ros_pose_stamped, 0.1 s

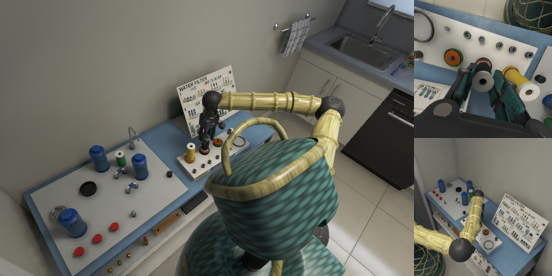R 647 -240 143, 0 -1 -100, -21 98 -1, 37. Camera -1 203 986, 56 -39 -73, -46 -88 11
pose: {position: {x: 0.6473, y: -0.2403, z: 0.1433}, orientation: {x: 0.105, y: -0.994, z: 0.003, w: 0.002}}
gripper: {position: 0.0368}

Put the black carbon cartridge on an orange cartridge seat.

pose: {position: {x: 0.6476, y: -0.2397, z: 0.1388}, orientation: {x: 0.105, y: -0.994, z: -0.001, w: 0.000}}
gripper: {position: 0.0227}
